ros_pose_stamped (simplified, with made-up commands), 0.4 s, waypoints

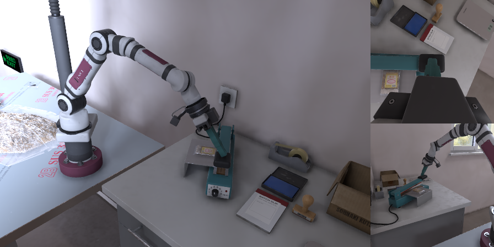R 514 -293 158, 51 -26 -82, -32 -94 9, 0. Camera 323 -984 628, 9 88 -47, 100 -8 5
pose: {position: {x: 0.5139, y: -0.2932, z: 0.1585}, orientation: {x: 0.943, y: -0.142, z: 0.285, w: 0.093}}
gripper: {position: 0.0000}

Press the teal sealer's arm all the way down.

pose: {position: {x: 0.5211, y: -0.2663, z: 0.2325}, orientation: {x: 0.944, y: -0.142, z: 0.282, w: 0.093}}
